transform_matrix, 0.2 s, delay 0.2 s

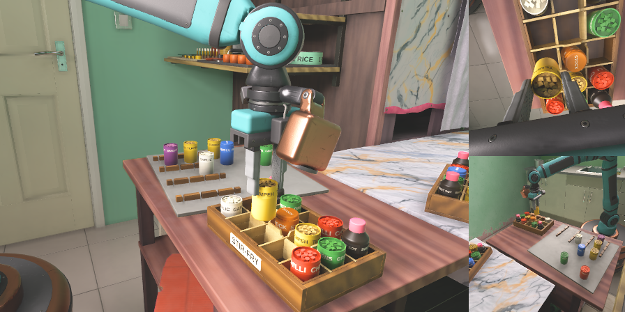R 613 -465 138, 0 0 -100, 99 11 0, 40. Camera 332 -891 347, 44 84 -31, 89 -46 2
matrix: -0.113 0.994 -0.003 0.613 0.994 0.113 -0.002 -0.465 -0.002 -0.003 -1.000 0.138; gripper: 0.040

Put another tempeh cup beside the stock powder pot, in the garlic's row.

matrix: -0.394 0.919 -0.001 0.614 0.919 0.394 0.004 -0.465 0.004 0.000 -1.000 0.139; gripper: 0.036
